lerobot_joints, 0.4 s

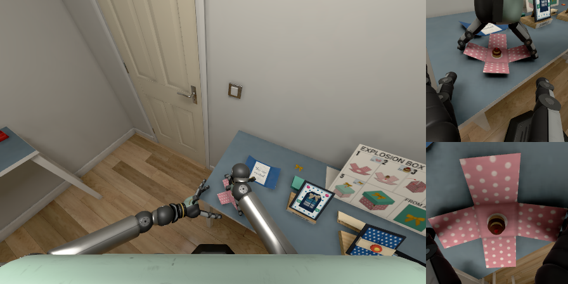R joints 0 3 -27 96 30 -96 155, 429 -112 10, 0 0 -100, -92 -39 0, 126, tips 0 -103 125, 23 102 128, 0 102 128, -23 102 128. L joints 4 43 -59 100 -9 5 108, 376 4 49, 38 -84 -39, -92 -39 -4, 126, tips 0 76 145, 23 -103 129, 0 -74 147, -23 -102 129. Torso joints 925. Base. Head 0 50. Camera 130 1 797, 64 0 -77, 0 -100 0
{"right_j1.pos": 0.1, "right_j2.pos": 3.1, "right_j3.pos": -27.5, "right_j4.pos": 96.3, "right_j5.pos": 29.7, "right_j6.pos": -95.6, "right_j7.pos": 155.2, "right_grip.pos": 100, "right_thumb_x.pos": 0.0, "right_thumb_y.pos": -102.5, "right_thumb_z.pos": 125.3, "right_index_x.pos": 23.0, "right_index_y.pos": 102.4, "right_index_z.pos": 128.4, "right_middle_x.pos": 0.0, "right_middle_y.pos": 102.4, "right_middle_z.pos": 128.4, "right_ring_x.pos": -23.0, "right_ring_y.pos": 102.4, "right_ring_z.pos": 128.4, "left_j1.pos": 3.7, "left_j2.pos": 42.9, "left_j3.pos": -59.5, "left_j4.pos": 100.4, "left_j5.pos": -8.9, "left_j6.pos": 5.2, "left_j7.pos": 108.3, "left_grip.pos": 100, "left_thumb_x.pos": 0.0, "left_thumb_y.pos": 76.3, "left_thumb_z.pos": 145.2, "left_index_x.pos": 23.0, "left_index_y.pos": -102.5, "left_index_z.pos": 128.9, "left_middle_x.pos": 0.0, "left_middle_y.pos": -74.2, "left_middle_z.pos": 146.6, "left_ring_x.pos": -23.0, "left_ring_y.pos": -102.3, "left_ring_z.pos": 129.2, "t1.pos": 925.2, "forward.pos": 0.0, "left.pos": 0.0, "turn_left.pos": 0.0, "pan.pos": 0.1, "tilt.pos": 50.1}

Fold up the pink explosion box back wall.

{"right_j1.pos": 0.1, "right_j2.pos": 3.4, "right_j3.pos": -27.7, "right_j4.pos": 96.8, "right_j5.pos": 29.7, "right_j6.pos": -95.9, "right_j7.pos": 155.4, "right_grip.pos": 100, "right_thumb_x.pos": 0.0, "right_thumb_y.pos": -93.0, "right_thumb_z.pos": 133.5, "right_index_x.pos": 23.0, "right_index_y.pos": 92.5, "right_index_z.pos": 134.1, "right_middle_x.pos": 0.0, "right_middle_y.pos": 92.5, "right_middle_z.pos": 134.1, "right_ring_x.pos": -23.0, "right_ring_y.pos": 92.5, "right_ring_z.pos": 134.1, "left_j1.pos": 3.7, "left_j2.pos": 42.9, "left_j3.pos": -59.5, "left_j4.pos": 100.4, "left_j5.pos": -8.9, "left_j6.pos": 5.2, "left_j7.pos": 108.3, "left_grip.pos": 100, "left_thumb_x.pos": 0.0, "left_thumb_y.pos": 76.1, "left_thumb_z.pos": 145.3, "left_index_x.pos": 23.0, "left_index_y.pos": -102.2, "left_index_z.pos": 129.1, "left_middle_x.pos": 0.0, "left_middle_y.pos": -73.9, "left_middle_z.pos": 146.9, "left_ring_x.pos": -23.0, "left_ring_y.pos": -102.2, "left_ring_z.pos": 129.5, "t1.pos": 925.2, "forward.pos": 0.0, "left.pos": 0.0, "turn_left.pos": 0.0, "pan.pos": 0.2, "tilt.pos": 50.1}
